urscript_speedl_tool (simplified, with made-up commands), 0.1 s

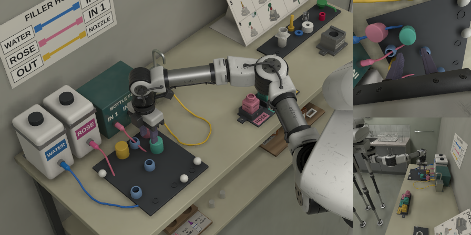R -174 1327 1221, 0 100 0, 70 -1 -71, 38. Base. Camera 1426, -5 72 70, 100 7 0

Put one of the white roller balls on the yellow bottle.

speedl(in_tool([-0.218, -0.068, 0.028, 0.00, 0.00, 0.00]), a=5)
rq_move(167)
set_base([0.000, 0.000, 0.00])
